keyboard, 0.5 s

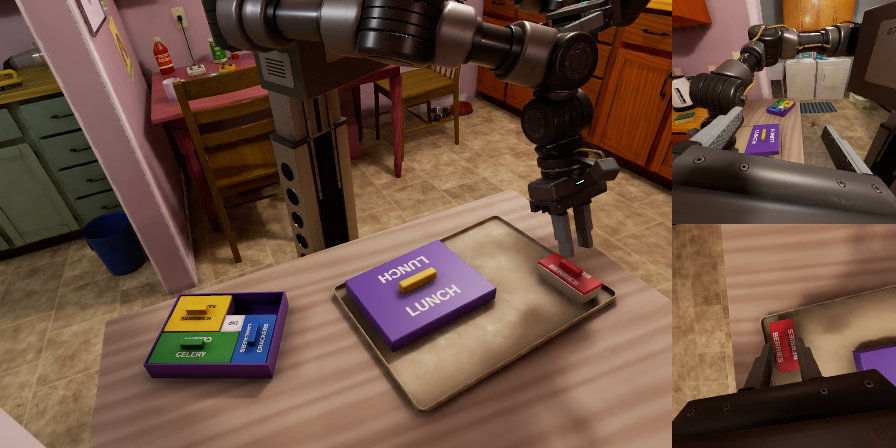R 335 469 512, 18 91 -37, -90 -1 -45, 31. L 333 214 771, -90 12 -43, -38 29 88, 110. Camera 562, -7 60 80, 99 12 0

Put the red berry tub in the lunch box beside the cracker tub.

R> d1 f41
